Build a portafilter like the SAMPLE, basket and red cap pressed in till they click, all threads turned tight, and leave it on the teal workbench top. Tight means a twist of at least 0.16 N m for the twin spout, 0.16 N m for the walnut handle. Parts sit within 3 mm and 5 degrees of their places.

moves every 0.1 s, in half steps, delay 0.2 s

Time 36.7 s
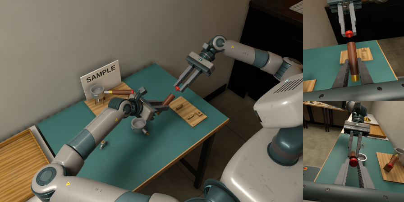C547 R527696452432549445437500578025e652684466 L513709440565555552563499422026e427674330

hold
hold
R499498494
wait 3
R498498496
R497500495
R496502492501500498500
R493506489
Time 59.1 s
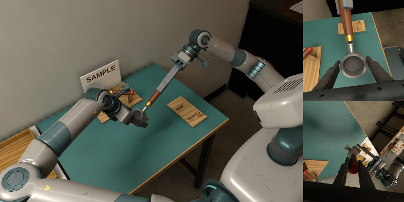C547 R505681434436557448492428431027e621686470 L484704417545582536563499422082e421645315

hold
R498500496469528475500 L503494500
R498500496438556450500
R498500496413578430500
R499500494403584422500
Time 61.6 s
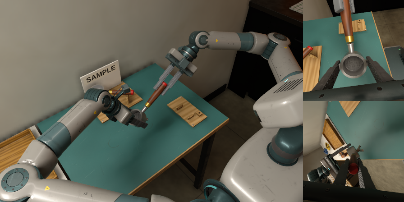C547 R505682433437557448575561476027e631658475 L484704417544582536564499423082e421645314

R501498496402588421500
R501498496405584424500
R500496497419570435500e498456499
R501496496436554449500e495440496
R501496496450542460500e492408491
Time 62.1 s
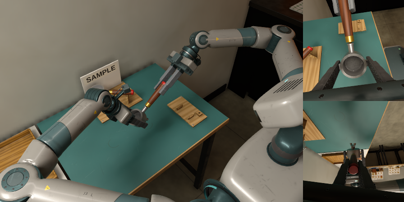C547 R505682434436557448545472415027e633649474 L484704417544582536563500422082e421645314

R501498496456538465500e485380483
R501496496458536466500e478370477
R501496496451542458500e467362468
R503496497444548452500 L503494500
R501496498442550451500
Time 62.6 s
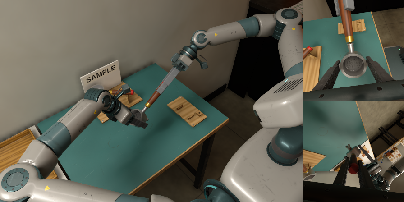C547 R505682433436556448505435424027e632630472 L484704417544582536563500422082e421645314

R501496498459536465500
hold
R501496498492508494500
hold
hold
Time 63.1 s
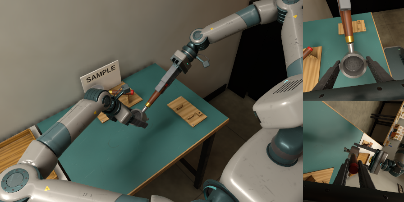C547 R505681434436557448470419449027e626608465 L484704417545582536563500422082e421645314

R501498498500500500515
hold
Re490496500
R503498497519484515500
R503498497548458539500
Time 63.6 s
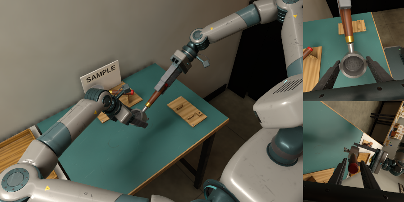C547 R505681434436557448469419450042e626607465 L484704417544582536563500422082e421645314

R503498497573434559500
R503500500587422570500
R503498500591418575500
R501498498592418577500
R501498498592418577500
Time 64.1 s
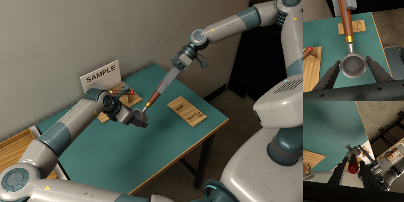C547 R505682434437557448517444419042e628613467 L484704417544582536563500422082e421645314

R501498498594418575500
R501498498594418575500
R501498498592418577500
R501498498591418575500
R501498498591418575500
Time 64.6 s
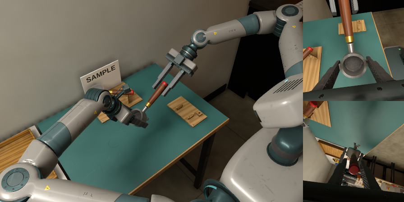C547 R505682434437557448574524437042e631626471 L484704417544582536563500422082e421645314

R501496498592418577500
R501498498592418577500
R501498498592418577500
R501498498592418577500e498556506
R501498498592418577500
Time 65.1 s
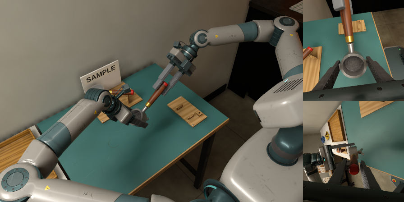C547 R505681434437557448557580518042e633639474 L484704417544582536563500422082e421645314

R503498497594418575500
R503498497594418575500
R503498497592418577500e493544502
R500498497591418575500
R500498497591418575500
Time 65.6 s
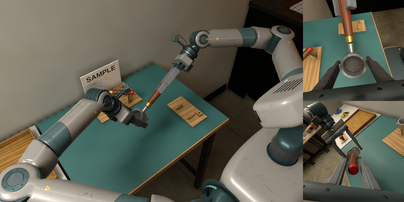C547 R505681434436557448484556582042e633650474 L484704417544582536563500422082e421645314

R500498497594418575500
R501498498594416575500
R503498497594416575500
R501498498594416575500e486536499
R501498498592418577500
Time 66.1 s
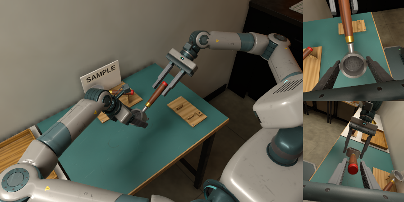C547 R505681434436557448426476563042e631659475 L484704417544582536563500422082e421645314

R501498498594418575500
R501498496594418575500
R501498496594418575500
R500498497575434560500
R501498498545458536460
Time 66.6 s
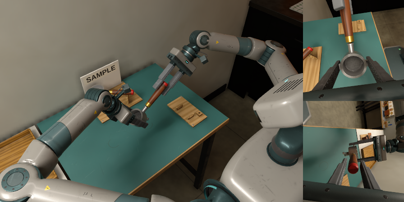C547 R505681434436557448443420482042e629667474 L484704417544582536563500422082e421645314

R501498498520482516460e497502500
R503498497506494505466
hold
hold
hold
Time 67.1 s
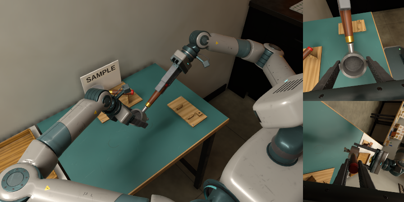C547 R505682434436557448469419450027e628670474 L484704417544582536563500422082e421645314

R501498498469528475500
R501498498438556450500
R501498498413576430500
R500498497406584425500
R501498496403584422500e507462503
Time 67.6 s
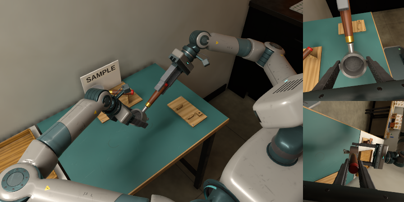C547 R505682434436557448455418465027e629669474 L484704417545582536563500422082e421645314

R501498496403586422500
R501498496403586422500
R501498496403586422500
R500498497403586422500
R500498497403586422500e502458501 Le500504503
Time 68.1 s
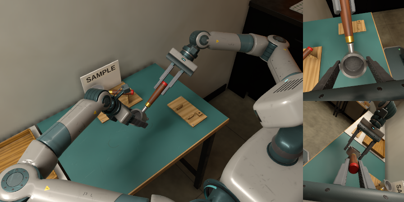C547 R505682434436557448425470559027e631661474 L484704417545582536563500422082e421645314

R500496497403586422500
R500496497403586422500
R500496497403586422500
R500498497403586422500e501454498
R500498497403586422500
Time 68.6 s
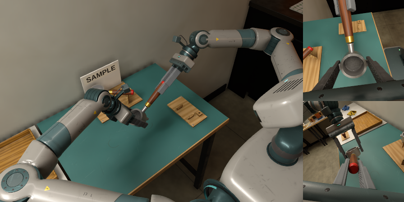C547 R505682434437557448481553582027e632652475 L484704417545582536564499423082e421645314

R500498497403586422500
R500498497403586422500
R500498497403586422500e497446495
R500498497403586422500
R501498498403586422500
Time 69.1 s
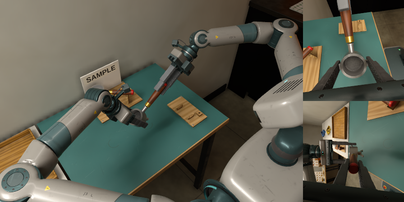C547 R505682434437557448558580518027e633642474 L484704417544582536564499423082e421645314

R500498497403586422500
R500498497403586422500
R500498497405586421500
R500498497405586421500
R501498496405586421500
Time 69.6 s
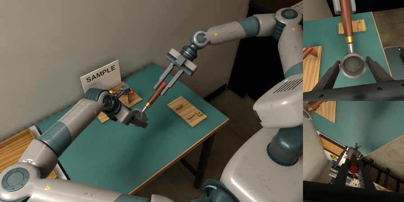C547 R505682434436557448572521434027e632630472 L484704417544582536563500423082e421645314

R501498496403586422500
R501498496403586422500 L501494498501500498500
R501498496403584422500
R501498496410578427500e462432474
R501498496416572432500e448414463
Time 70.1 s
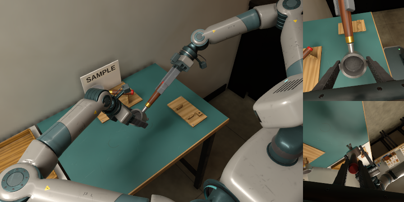C547 R505682434436557448510439421027e629616468 L484704417545582536563500422082e421645314

R501498496433558446500
R501498496459536465500 L501496498
hold
R501498496
hold
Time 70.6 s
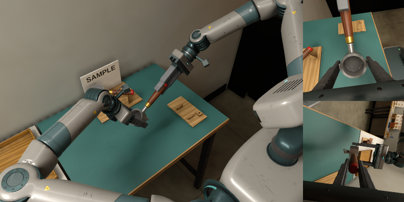C547 R505682434436557448454418467027e622601462 L484704417545582536563499422082e421645314

hold
R503498497500498500515
hold
hold
hold
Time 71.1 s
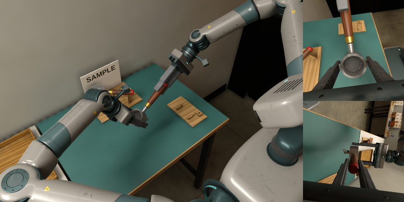C547 R505682434436557448453418468028e621599461 L484704417545582536563499422082e421645314

R501498498502498504500
R503498497527476524500
R503498497556450548500
R501498498583428566500
R501498498594418575500
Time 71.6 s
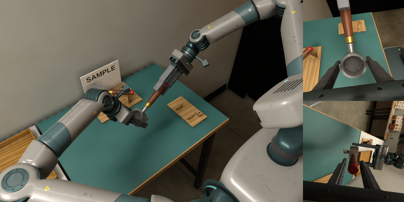C547 R505682433436557448461418459042e621600461 L484704417545582536563499423082e421645314

R501498498597416578500
R501498498597416578500
R503498500594416578500
R503498500594416578500
R503498500594414578500
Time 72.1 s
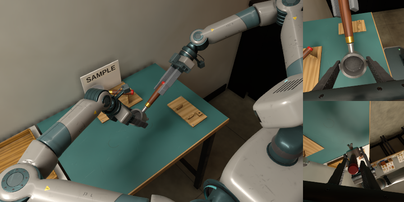C547 R505682433436557448537463415042e627611467 L484704417545582536563499423082e421645314

R501498498597416578500
R501498498597416578500
R501498498595416579500
R501498498595414579500e506568515
R501498498595414579500
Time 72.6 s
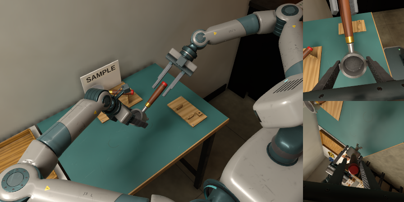C547 R505682433437557448577547458042e631625471 L484704417545582536563499423082e421645314

R501498498595416579500
R501498498595416579500
R501498498595416579500
R503498497597414578500e495554506
R503498497597414578500
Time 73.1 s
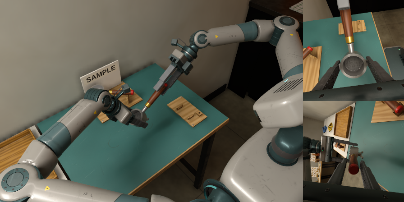C547 R505682434436557448536582546042e633639474 L484704417545582536563499423082e421645314

R500496497597414578500
R500498497594414578500
R500498497594414578500e492548504
R501498498595414579500
R501498498595416579500
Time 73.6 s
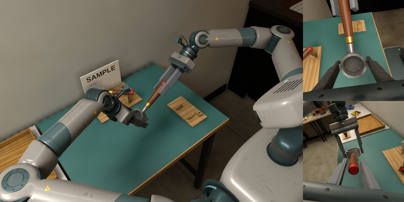C547 R505682433437557448456529585042e632650474 L484704417545582536563499423082e421645314

R503498497597416578500
R501498496597414578500
R503498497597414578500e486542499
R501498498597414578500
R501498498595414579500
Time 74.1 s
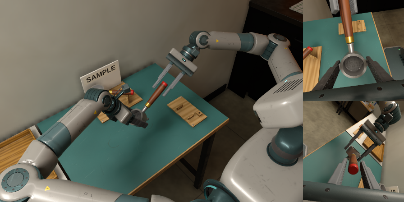C547 R505682433436557448423446534042e631659475 L484704417545582536563499423082e421645314

R501498498594418575500e487538497
R500498497569440555500
R500498497539466531460
R501498496514486511460
R503498497503496503472
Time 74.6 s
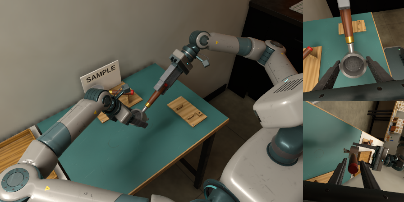C547 R505682434436557448464418455041e629667474 L484704417545582536563499423082e421645314

hold
hold
hold
R501498498469526475500
R501498498438554450500e503476503
R501498498414576431500
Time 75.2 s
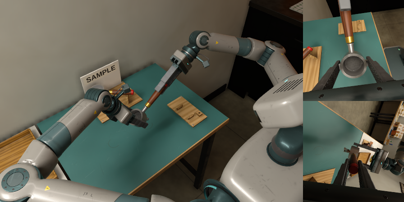C547 R505682434436557448467419451026e629668474 L484704417545582536563499423082e421645314

R501498496406582425500
R501498496405584424500
R501498496403586422500e506460502
R501498496403586422500
R501496496403586422500
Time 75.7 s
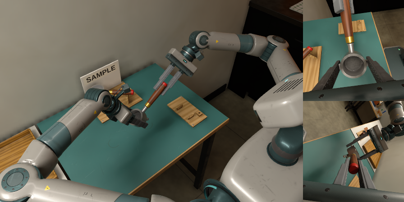C547 R505682434436557448424442529026e631661474 L484704417545582536563499423082e421645314

R500498497402586424500e503458500 Le500504500
R500498497402586424500
R500498497402586424500
R500496497403586422500
R500496497403586422500
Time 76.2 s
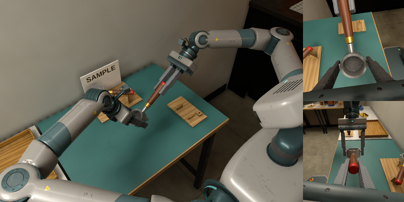C547 R505682433437557448452524584026e632652475 L484704417545582536563499423082e421645314

R500498497403586422500e495448496
R500498497403586422500
R500498497403586422500
R501498496403586422500
R501498496403586422500
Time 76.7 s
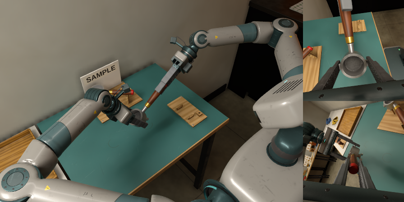C547 R505682433437557448532581550026e632641474 L484704417544582536564499423082e421645314

R501498496403586422500
R500496497403586422500
R500496497403586422500e484438487
R500498497403586422500
R500498497403586422500
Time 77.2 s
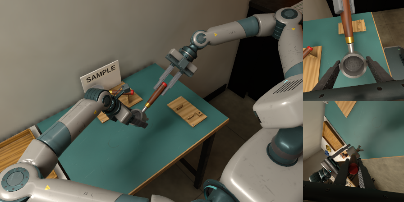C547 R505682433436557448577551462026e632630472 L484704417544582536563499423082e421645314

R500498497405586424500
R500498497405584424500
R501498496405584424500
R501498496403586422500
R501498496405586421500
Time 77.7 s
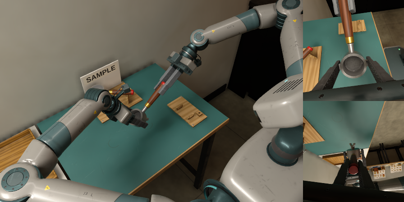C547 R505682433436557448540467415026e629616468 L484704417545582536563499423082e421645314

R501498496405584421500
R500498497408580426500e454434468
R500498497435558447500
R500498497464530471500
R501496496488510490500
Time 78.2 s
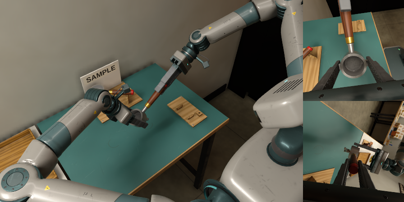C547 R505682434436557448462418457026e623602463 L484704417545582536563499423082e421645314

R501498496
hold
hold
R501498496499500502516
hold
hold
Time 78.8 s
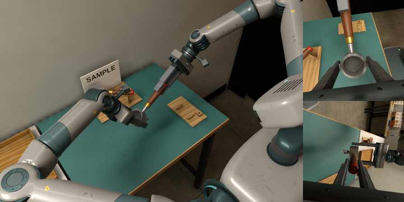C547 R504682434436557448452418468026e620598460 L484704417545582536563499423082e421645314

hold
R501498498516484513500
R501498498545460536500
R501498498572436558500
R503498500587424570500
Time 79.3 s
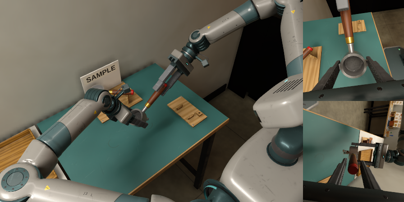C547 R504682433436557448454418467042e620599461 L484704417545582536563499423082e421645314

R503498500592418574500
R503498500594418575500
R501498498594418575500
R501498498592418577500
R501498498592418577500
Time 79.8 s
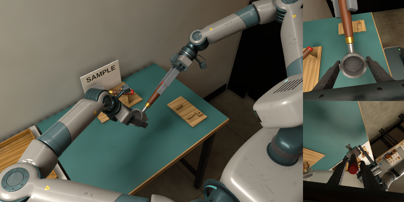C547 R504682433437557448520447418042e625609466 L484704417545582536563499423082e421645314

R504498498592418577500
R503498500592418577500
R501498498594418575500
R501498498594418575500
R501498498594418575500
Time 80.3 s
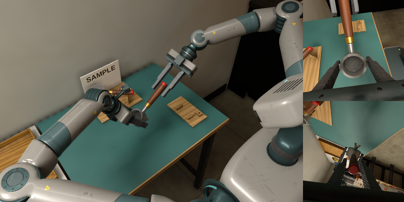C547 R504682433436557448575528440042e630623470 L484704417545582536563499423082e421645314

R501498498592418577500
R503498497592416577500
R501498498592416577500
R501498498592418577500e499556507
R501498498592418577500
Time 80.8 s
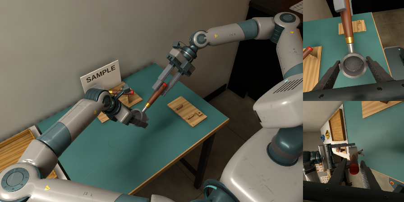C547 R504682433437557448554581523042e632636473 L484704417545582536563499423082e421645314

R503498497592418577500
R501498496594418575500
R503498497594418575500
R500498497594416575500e492546504
R500498497592416577500
